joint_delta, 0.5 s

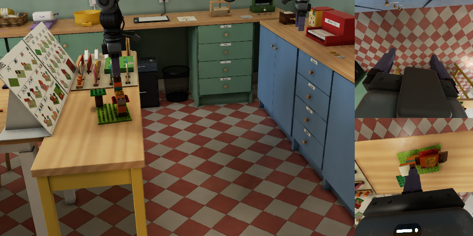R joints -44 73 -104 81 58 -7 -114, -295 -544 921, 0 0 -100, 34 -94 0, 0. L joints 12 -2 -10 88 2 -100 8, 495 170 946, 0 0 -100, 0 -100 0, 94. Torso joints 605. Base. Camera 155 -2036 1389, -13 91 -40, 99 13 -4

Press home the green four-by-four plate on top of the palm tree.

R485534491549528499480540 L500500500499500501500500
